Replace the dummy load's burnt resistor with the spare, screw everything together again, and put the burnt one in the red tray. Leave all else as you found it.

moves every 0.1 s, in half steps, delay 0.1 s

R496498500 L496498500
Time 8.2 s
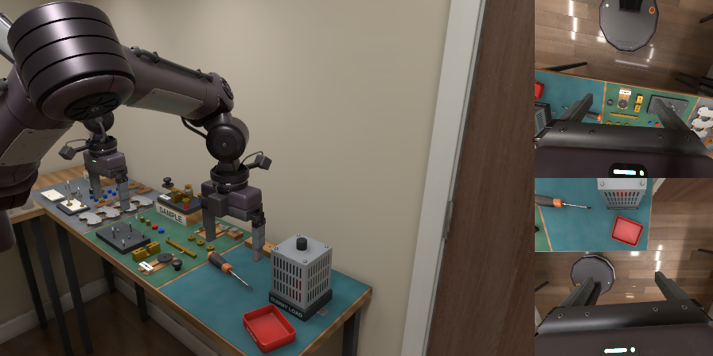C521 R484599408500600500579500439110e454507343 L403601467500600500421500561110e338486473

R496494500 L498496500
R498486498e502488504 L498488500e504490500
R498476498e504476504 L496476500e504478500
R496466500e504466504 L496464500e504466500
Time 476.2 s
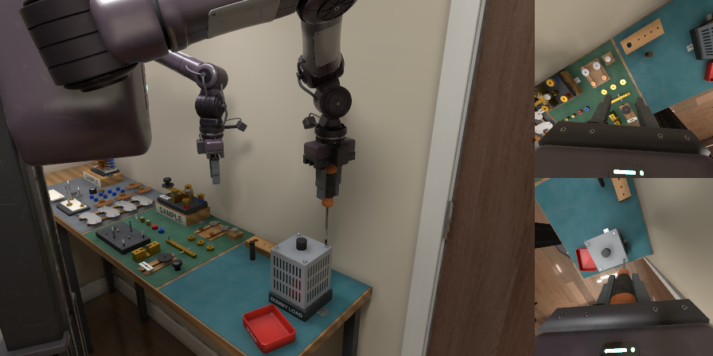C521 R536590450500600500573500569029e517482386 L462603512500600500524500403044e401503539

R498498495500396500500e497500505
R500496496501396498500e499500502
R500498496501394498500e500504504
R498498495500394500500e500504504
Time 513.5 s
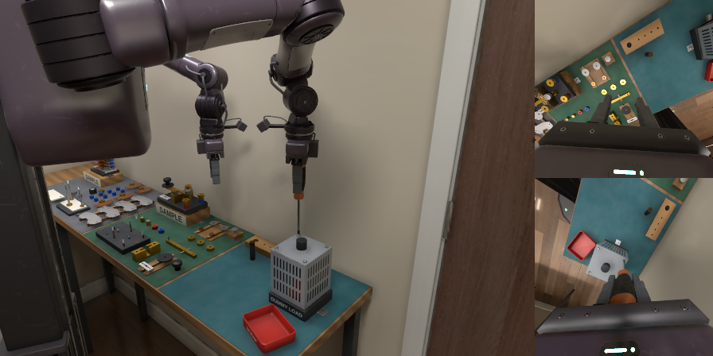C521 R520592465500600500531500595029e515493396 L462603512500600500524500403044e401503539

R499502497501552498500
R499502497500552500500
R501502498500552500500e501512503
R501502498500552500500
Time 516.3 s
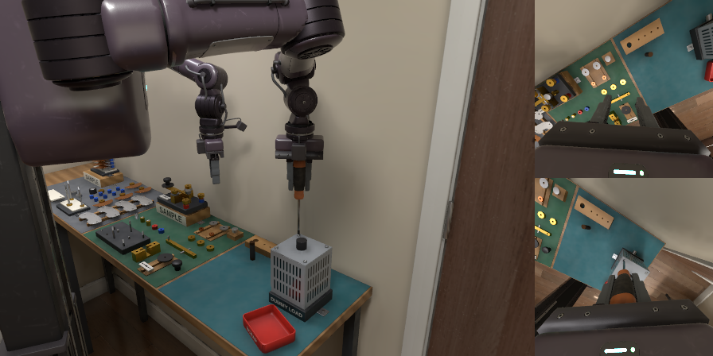C521 R520592465500600500599500486029e516497395 L462603512500600500524500403044e401503539

hold
R498500495502500501500
R498498495502496501500
R497494496500496500500
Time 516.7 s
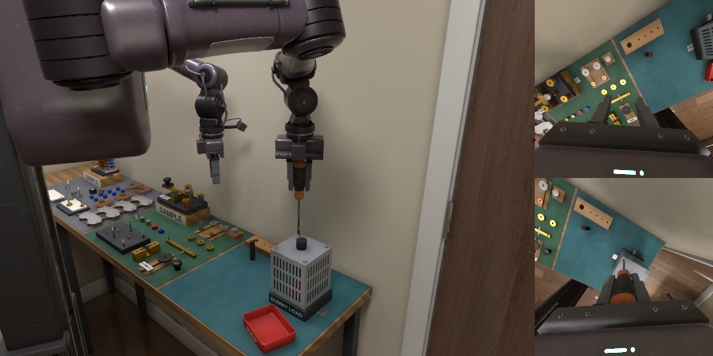C521 R520592465500600501599500486029e516497395 L462603512500600500524500403044e401503539

R497490496500496500500
R497488496
R497490496500496500500
R497496496500486500500e495492509
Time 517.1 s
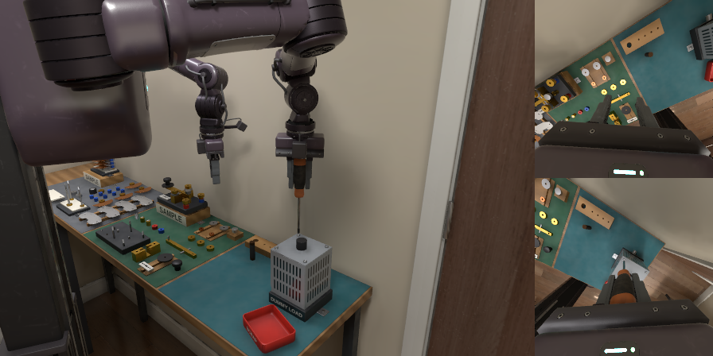C521 R520590465500600500599500489029e516496394 L462603512500600500524500403044e401503539

R497498496500470500500
R497496496501440498500
R496490495501412498500
R493486492500400500500e488462509
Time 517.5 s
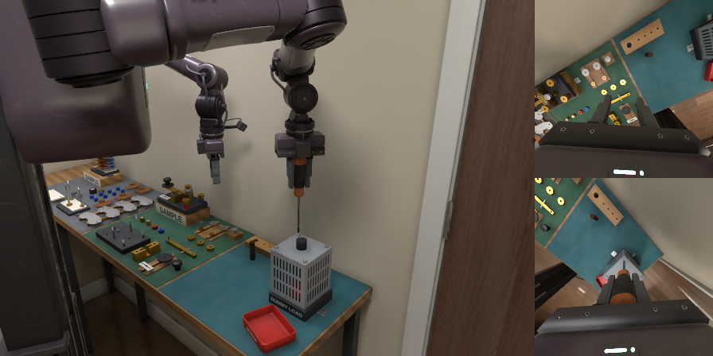C521 R520589465500600501594499533029e515492395 L462603512500600500524500403044e401502539

R487486486500398500500e487456507
R481490480501398498500
R480494475501398498500
R476496469498398499500
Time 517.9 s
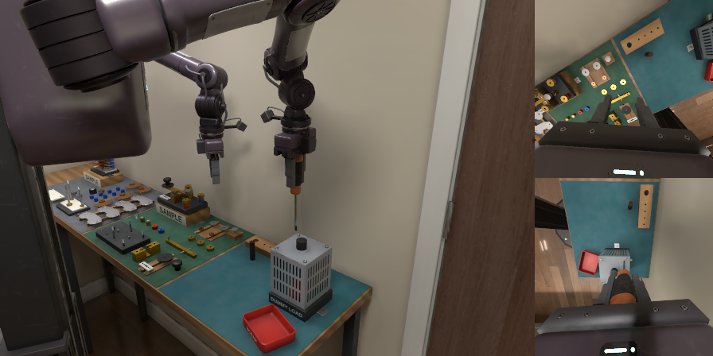C521 R516588461500600501543499590029e514483394 L462603512500600500524500403044e401503539

R474496465500400500500
R472498464500400500500e488458493
R471500466500398500500
R471498466500398500500
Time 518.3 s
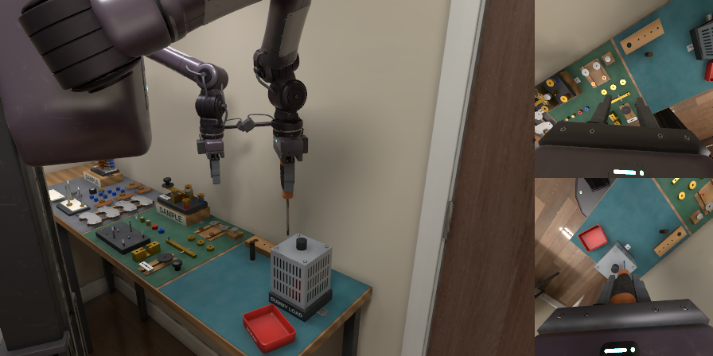C521 R511588454500600500467500594029e512473392 L462603512500600500524500403044e401503539

R475498468500398500500
R481500473500398500500
R485502478500398500500e492486502
R490504485500400500500e503502499
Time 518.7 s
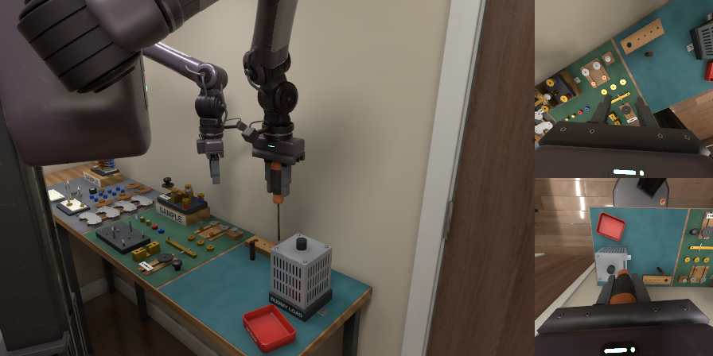C521 R506588449500600500409500542029e509467391 L462603512500600500524500403044e401503539

R496506491500400500500e505510498
R498506495500398500500e503510502
R499506497500404500500e504512505
R499504497501442498500
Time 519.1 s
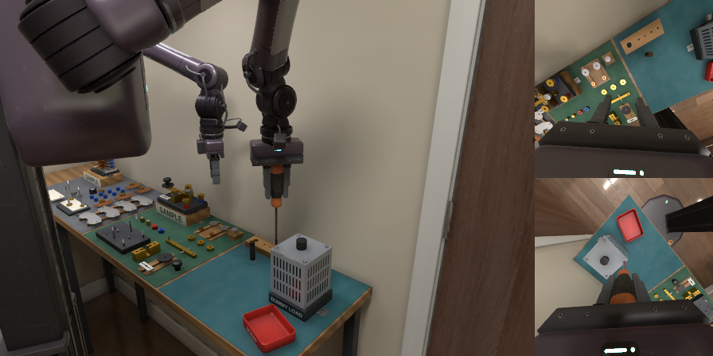C521 R506590448500600500405500468029e510469391 L462603512500600500524500403044e401503539

R497500498501482498500
hold
R499498497500500500500
hold
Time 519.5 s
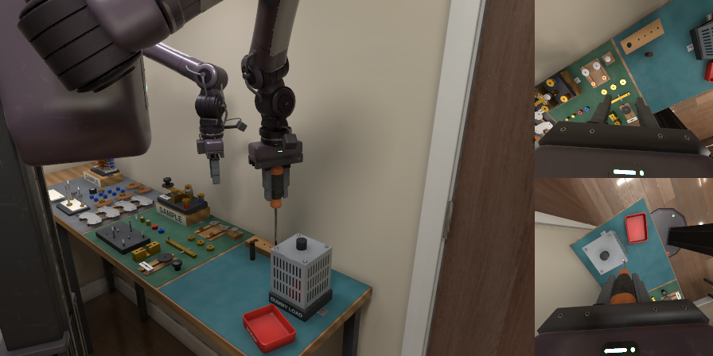C521 R506590448500600500408500460029e510469391 L462603512500600500524500403044e401503539

hold
R500506496500504500500
R500512496500512500500
R499508497500548500500
R497504496500588500500
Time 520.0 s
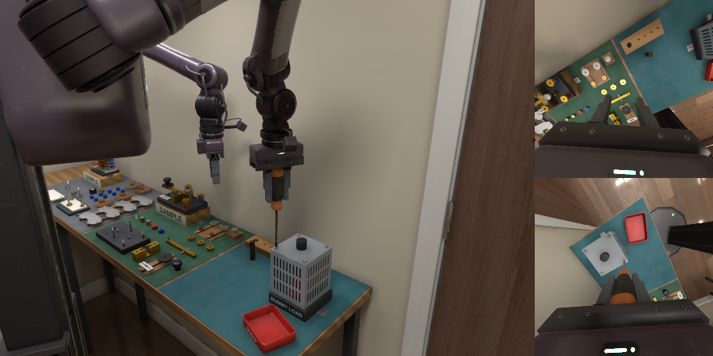C521 R506591448500600500405500469029e511471391 L462603512500600500524500403044e401503539

R496504495502604501500
R497504498502606501500
R497504498500608500500
R496504500500608500500
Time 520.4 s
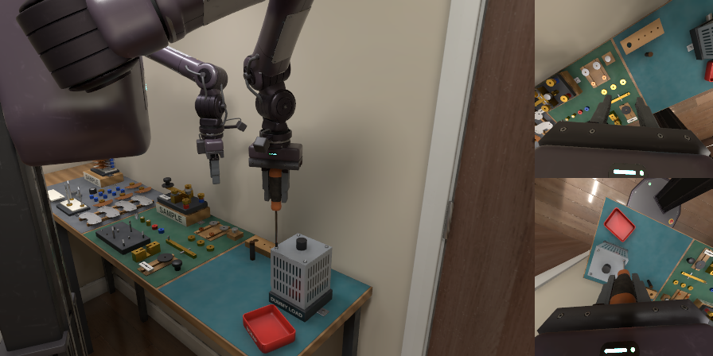C521 R506591448500600500411500545029e516479387 L462603512500600500524500403044e401503539

R497504498502608501500e515536490
R497504498503606499500
R498504499501606498500
R500504500500608500500
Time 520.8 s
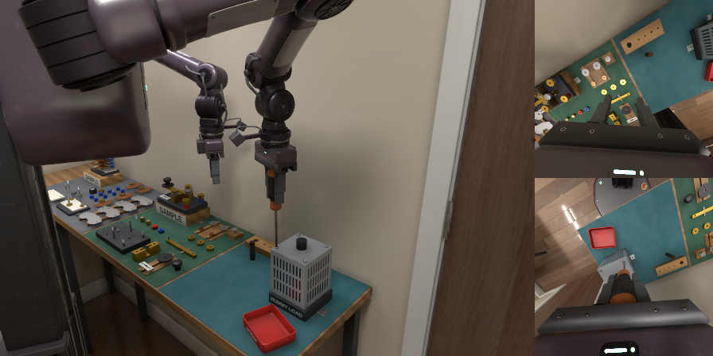C521 R505591448500600500472500596029e519487384 L462603512500600500524500403044e401503539

R500504500502608501500e508534493
R500504500502608501500
R500504500500608500500
R500504500501606498500e502518501
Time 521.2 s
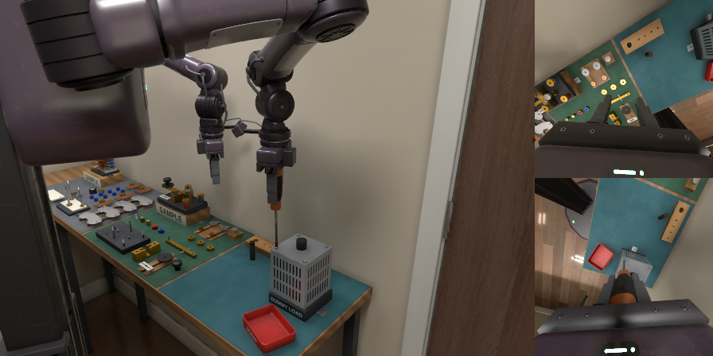C521 R505591449500600500551500586029e521494383 L462603512500600500524500403044e401503539

R501504498501606498500e500504500
R501504498500608500500e500500500
R501504498500608500500e500508504
R502504497500608500500e500506504
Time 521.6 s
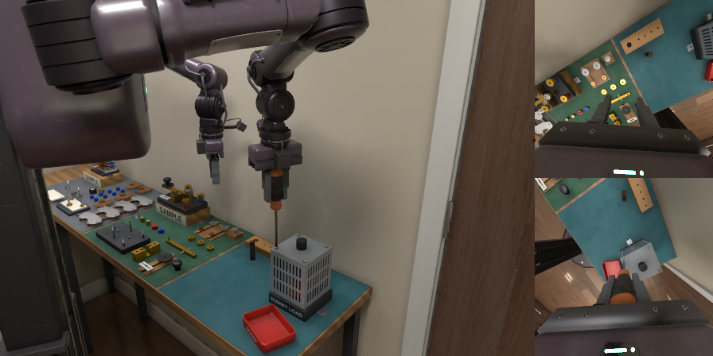C521 R506591449500600500598500521029e521494383 L462603512500600500524500403044e401503539

R502504497500608500500e500500500
R502504497501606498500
R500504496501606498500
R500504496500600500500e504508497
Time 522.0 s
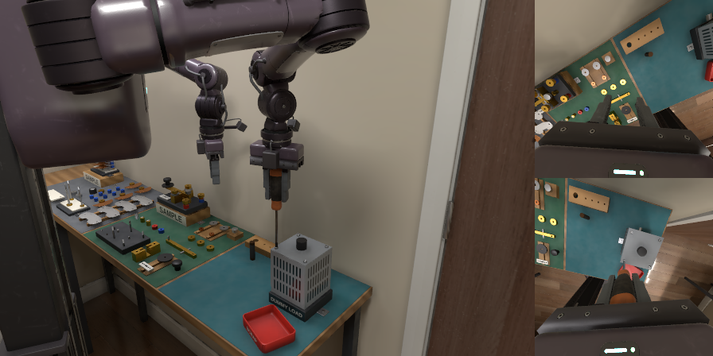C521 R506591449500600500583500444029e522497382 L462603512500600500524500403044e401504539

R500504496502564501500
hold
hold
hold
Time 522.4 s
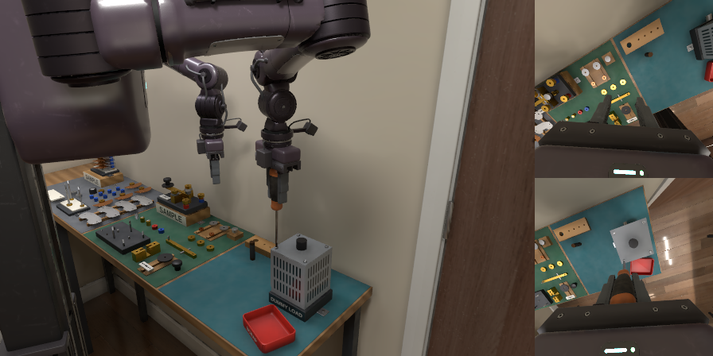C521 R506591449500600500555500417029e522496381 L462603512500600500524500403044e401502539

R499496497e498492503
R499488497500492500500
R497488498500454500500
R495494497500414500500
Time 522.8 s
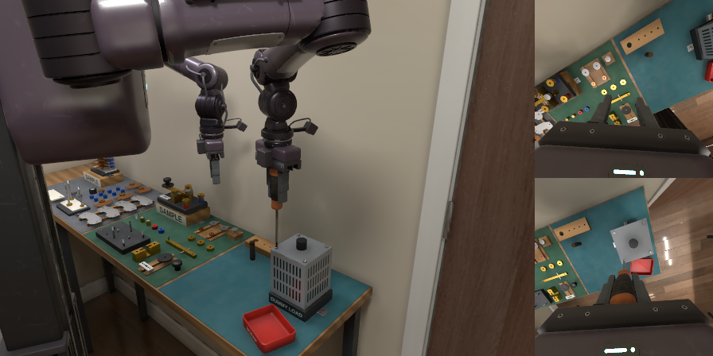C521 R507590449500600500561500421029e521494382 L462603512500600500524500403044e401502539

R495496497501398498500e490470513
R497496498501396498500
R497498498500394500500
R495498497500394500500e488470518
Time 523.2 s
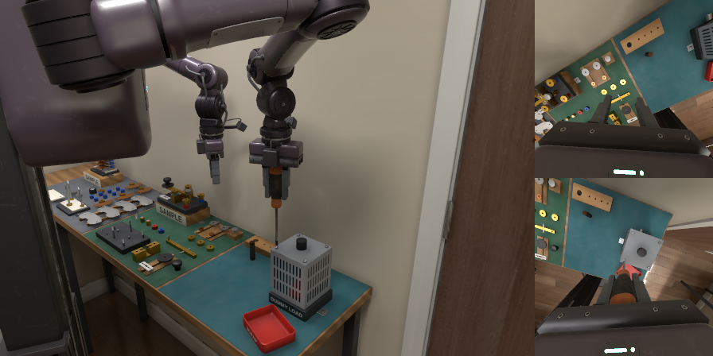C521 R506590449500600500599500487029e520488384 L462603512500600500524500403044e401503539

R497498496500394500500
R497498496500394500500e485466515
R496498495500396500500
R496498495501396498500
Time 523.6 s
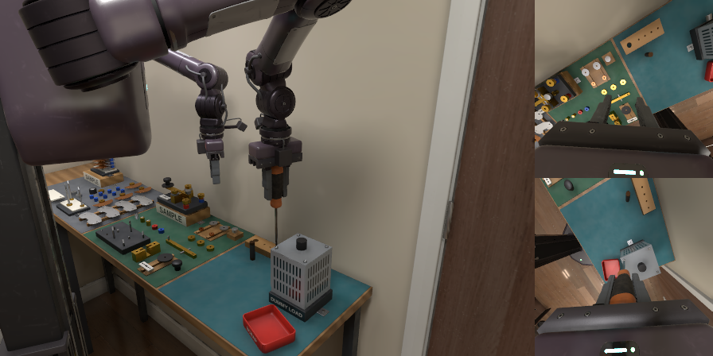C521 R505590449500600500577500563029e517480387 L462604512500600500524500403044e401503539

R497498494501394498500e482468515
R499498493500394500500
R498498495500394500500e479470518
R498498495500394500500
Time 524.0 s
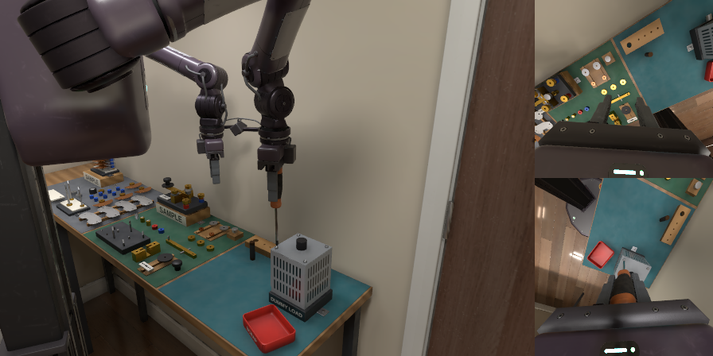C521 R505590448500600500507500600029e513473390 L462603512500600500524500403044e401503539

R498498495500394500500
R500498496500396500500e489486508
R500498496502394501500e500500500
R501498494502394501500e500500500
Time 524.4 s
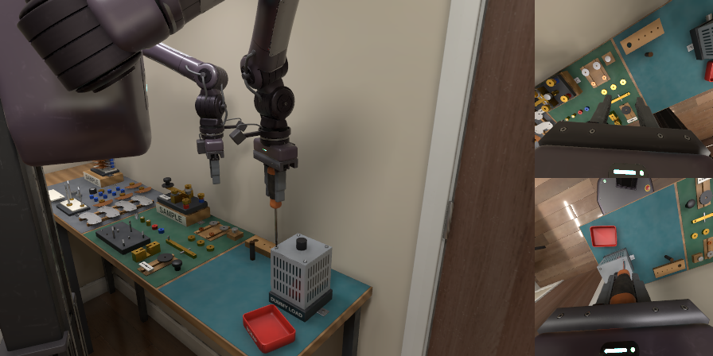C521 R505590448500600500432500573029e510469391 L462603512500600500524500403044e401503539

R503498495501394498500e498500503
R502498497501394498500e501506503
R499498497500394500500e504508500
R501498498500394500500e497502505
